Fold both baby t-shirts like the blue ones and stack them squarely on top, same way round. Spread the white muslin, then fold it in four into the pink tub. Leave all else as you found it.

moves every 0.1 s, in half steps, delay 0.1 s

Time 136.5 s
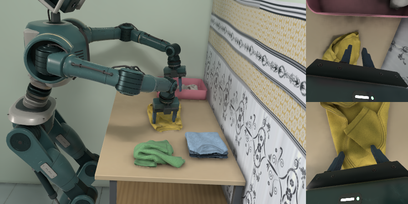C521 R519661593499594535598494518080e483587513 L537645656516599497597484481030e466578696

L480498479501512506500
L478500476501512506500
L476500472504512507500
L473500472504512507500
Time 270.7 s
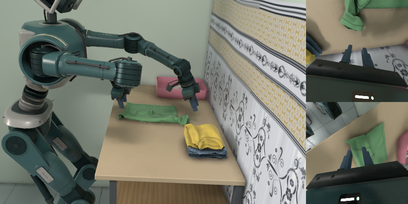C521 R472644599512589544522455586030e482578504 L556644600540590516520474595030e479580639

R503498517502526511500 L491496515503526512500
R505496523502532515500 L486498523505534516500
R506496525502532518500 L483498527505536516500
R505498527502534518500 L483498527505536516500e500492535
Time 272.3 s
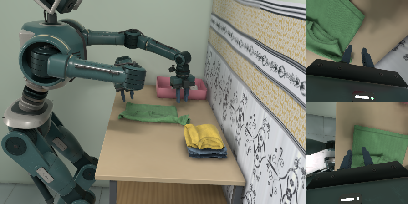C521 R476647625509592538594479528030e485589530 L542647626506600505594493533030e476580663

R505522553503532517500 L474526553503534517500
R503524555503532517500 L475526555505534516500
R505526553502532515500 L474526553505534516500
R503516536501520509500 L484516538504522510500
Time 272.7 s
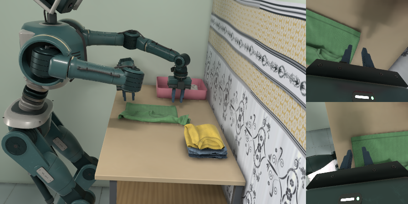C521 R477652636507592538599491505030e483594541 L536652637496600507600504509030e474582668

L493506516
R500500500500502500500
hold
hold
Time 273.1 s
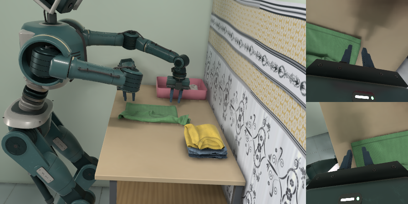C521 R477654639507593537600494498030e481596545 L535654640493599509600506502030e473583670

R499504503 L500506500
R499510503 L500512500
R498516504 L501518502
R498518504 L499520503
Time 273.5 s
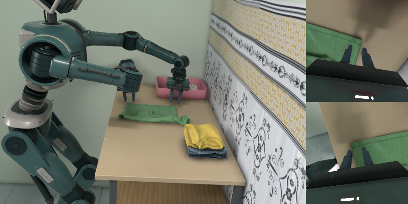C521 R477655640507593537600494498030e481597546 L535655641493599509600506502030e474583670

R497518507 L498520501
R497518507 L498520501
R497520507 L501522502
R499518505 L499522503
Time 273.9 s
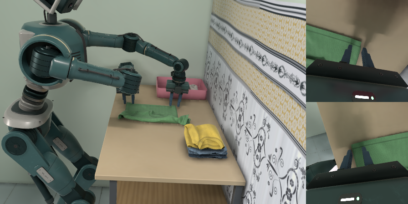C521 R476659641507593537600494498030e480599547 L534660641493599509600506502030e473586670

R498516504 L498518501
R498512504 L500514500
R498508501
hold
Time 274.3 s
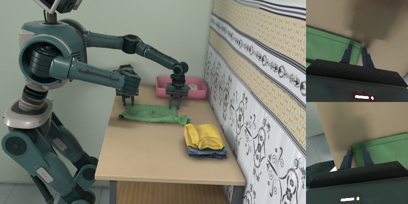C521 R476662642507593537600494498030e479600548 L534663641493599509600506502030e473588669

L500502500
hold
hold
L500504500
L500506500
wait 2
R503504501500500500493 L498506501501500502494
R504504502500500500490 L496506500501500502490
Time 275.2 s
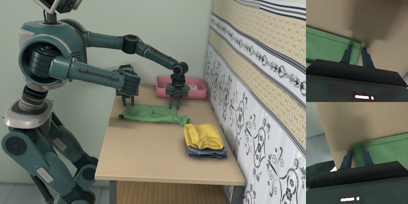C521 R476662642507593537600494498029e479600548 L534663641494599509600506502028e473588669

R507504500 L493506500
R504504500500500500493 L493506500498500501494
R507504500 L494506501
R507504500501500502496 L494506501500500500495
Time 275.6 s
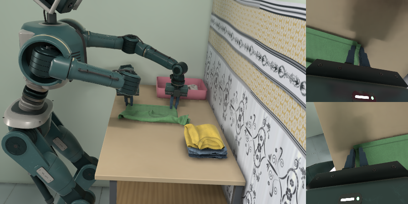C521 R477662642507592538600493498013e479600548 L533663641493599508600507502014e473588670

L494506501e497496507
R504504500498500501497 L494506501500500500497e500494504
R506504499 L494506501
R507506500 L494506501
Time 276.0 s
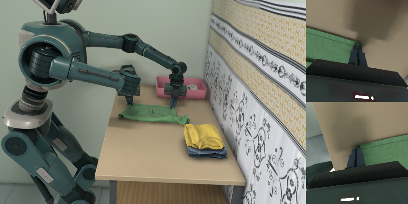C521 R478662642507592537600493498004e480600548 L532663641493599508600507502004e473587671

R507504500 L494506501
R506504499500500500500 L494506501
hold
hold
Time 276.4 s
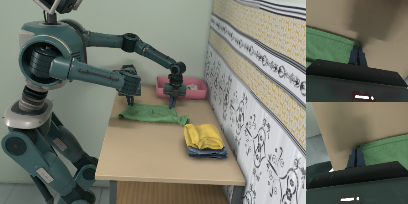C521 R479662642507592538600493498004e480600548 L531663641493599508600506502004e473587672

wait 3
R501490495503500501500 L499490498502500499500
R503474489 L500472493504500495500
R502462487504498500500 L503458489503500493500
R500458484504498500500 L501454486503502493500
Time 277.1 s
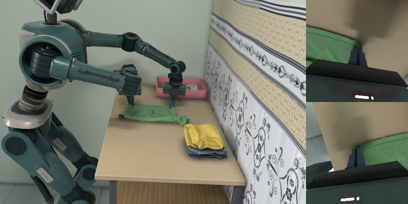C521 R479660641506592539600494498004e480599546 L531661640495599510600505502003e472585673

R500458481504498500500 L501456486503502493500
R500458481505498501500 L503454482503500493500
R499456479505498501500 L502454480503500493500
R502454476505500501500 L502452476505500492500e504466491
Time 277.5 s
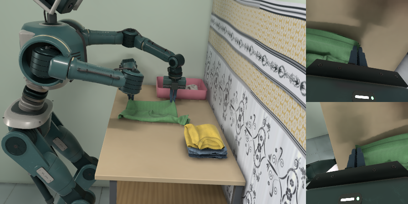C521 R479651638506590542600494500004e482596540 L531651637500599512600500501003e472580674

R501454471507500500500 L502452473505500492500
R502452468507500500500 L503450470505500492500
R501452467507500500500 L502450468503502493500
R502450466507500500500 L501450467502502492500
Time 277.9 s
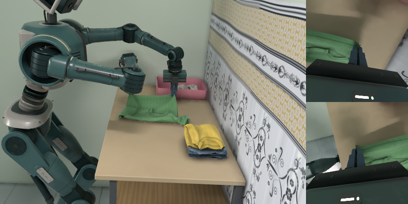C521 R479641632506588547600494499004e484592532 L532641632505599515600495501003e473574672

R503450463507500500500 L503448463502500492500
R504450460507498500500 L502448461505500492500
R503448458507498500500 L503446458505500492500
R503448458507500500500 L501448460504500491500
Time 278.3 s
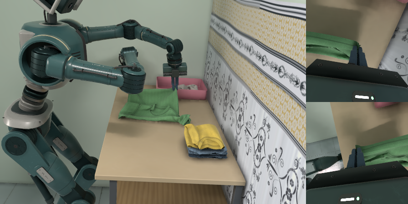C521 R480630624506586551600494499004e484589522 L533630624511598517599489500003e474569668

R503448458508500502500 L503448458502500492500e503468470
R503448458508500502500 L503448458502502492500
R503448458507500500500 L503448458505500492500
R504448460507500500500e489476451 L502450461505500492500
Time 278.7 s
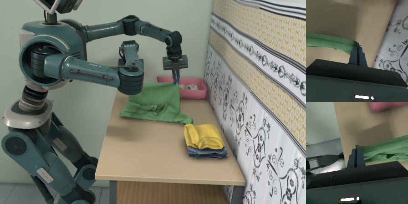C521 R481619615505582556600494499004e483585511 L533619615517597519599483499003e475562662

R504448460507498500500 L502448461502502492500
R504446460507498500500 L502446461499502491500
R502448461505500501500 L501446460498500489500
R501448460505500501500 L501448460501500490500e496468467
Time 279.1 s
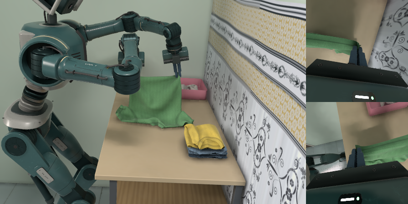C521 R481608607505579561600494499004e480581501 L534608607522595520597477499003e475557655

R503448458507500500500 L503446458501502490500e496468463
R503446456507500500500 L503446458501502490500e494472464
R503446458507500500500 L502448457498500489500e495476461
R504446460507498500500 L503448458499500491500e492476460
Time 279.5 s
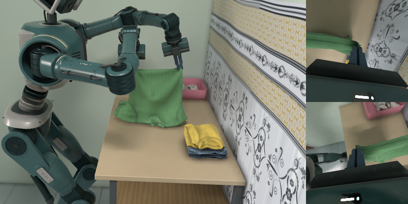C521 R482597598505576564600495499004e476578492 L534597599529593520596470498003e474551648

R501448460507498500500 L503448458499502491500
R502450461507500500500 L501450460501502490500
R501452464507500500500 L500452462500502488500
R502454466507500500500 L502454466498500489500
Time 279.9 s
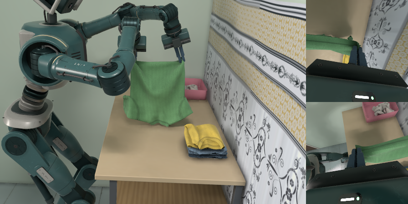C521 R482586590505573568600495499004e472576484 L535586590536591520593464497003e472547640

R502454466505500501500 L502454468498500492500
R502456468505500501500 L502456468498502492500
R501458471505500501500 L500458469498502492500
R500460474504498500500 L501462471496502493500
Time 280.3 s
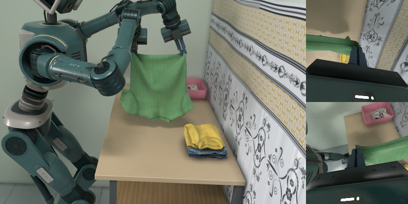C521 R483577583504570572600495499004e468574479 L535577583542589519591458497003e470543633

R502460473504498500500 L500462474497502495500
R500466477504500500500 L501466478499502494500
R501480486 L500478484
R501492495501500502500 L500490493498500497500
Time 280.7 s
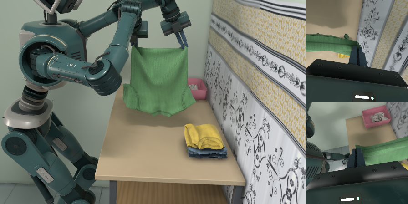C521 R483569577504567574600495499004e465573476 L535569578545588516589454497003e467541627

hold
hold
R498500501
hold
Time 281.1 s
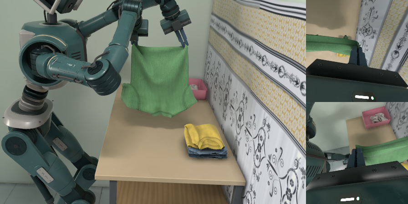C521 R483568577504567574600496499004e465573476 L535568577547587516588453497003e467541626

hold
hold
hold
hold
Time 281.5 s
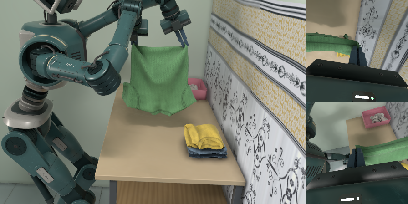C521 R483568577504567574600496499004e465573476 L535568577547587516588453497003e467541626

hold
hold
hold
hold
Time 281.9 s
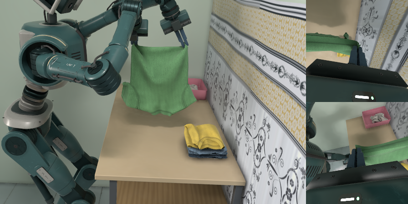C521 R483568577504567574600496499004e465573476 L535568577547587516588453497003e467541626

hold
hold
hold
hold
